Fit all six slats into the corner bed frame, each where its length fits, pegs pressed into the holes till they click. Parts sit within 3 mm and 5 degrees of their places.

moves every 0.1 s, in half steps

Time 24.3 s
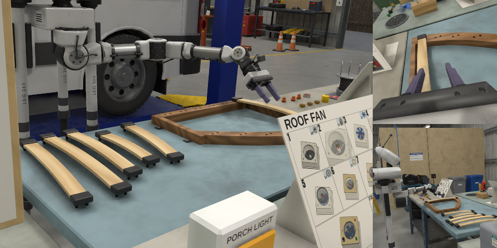C518 R591597635553560440424501435052e476565702

R472500478e490532519
R439498451
R414500435
R409500432
R409502432
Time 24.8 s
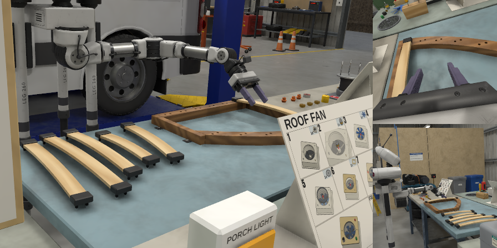C518 R574597621553560440425501434062e471565709

R409502432
R409502432
R409502432
R411500431e497472497
R411500431e500484494
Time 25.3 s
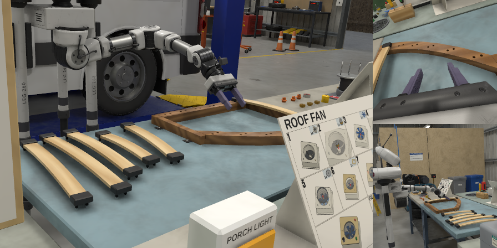C518 R553597605553560440424501435062e468553712

R411500431
R411500431
R411500431
R411500431498500500500
R411500431
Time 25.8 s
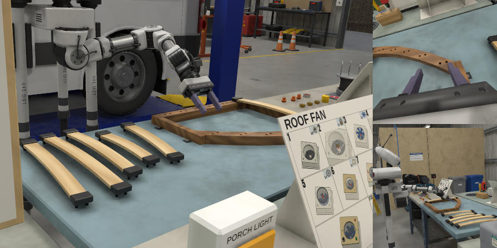C518 R528597585553560440424500435062e471553707

R411500431e525506459
R411500431500500500500e527502450
R411500433e528502439
R411500431e529502435
R411498431e529502427
